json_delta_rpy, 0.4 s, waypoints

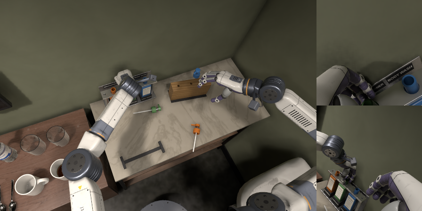R 496 -301 348, 20 43 -88, 84 39 38, 62, tips 15 8 124, 21 85 125, 4 86 125, -13 86 122, -28 88 109. L 738 -68 163, 8 -12 -99, -100 0 -8, 23, tips 15 -29 124, 21 -66 125, 4 -67 126, -13 -67 121, -27 -69 110. Camera 219 86 1055, 37 -24 -90, -39 -92 8

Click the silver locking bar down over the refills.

{"right": {"position": {"x": 3.1, "y": -0.2, "z": -1.6}, "rotation": {"roll": 0.1, "pitch": 0.6, "yaw": -0.5}, "thumb": {"thumb_x": 0.1, "thumb_y": -0.4, "thumb_z": 0.0}, "index": {"index_x": 0.0, "index_y": 0.4, "index_z": -0.1}, "middle": {"middle_x": 0.0, "middle_y": -0.2, "middle_z": 0.0}, "ring": {"ring_x": 0.0, "ring_y": 0.2, "ring_z": 0.0}, "little": {"little_x": 0.1, "little_y": 0.0, "little_z": 0.0}}, "left": {"position": {"x": 0.8, "y": 1.5, "z": -23.8}, "rotation": {"roll": 0.2, "pitch": 0.3, "yaw": 0.1}, "grip": 0.26, "thumb": {"thumb_x": -0.2, "thumb_y": 3.1, "thumb_z": 0.4}, "index": {"index_x": 0.1, "index_y": 0.1, "index_z": 0.2}, "middle": {"middle_x": 0.1, "middle_y": 0.2, "middle_z": -0.1}, "ring": {"ring_x": 0.0, "ring_y": -0.3, "ring_z": -0.3}, "little": {"little_x": 0.0, "little_y": 0.2, "little_z": 0.0}}}
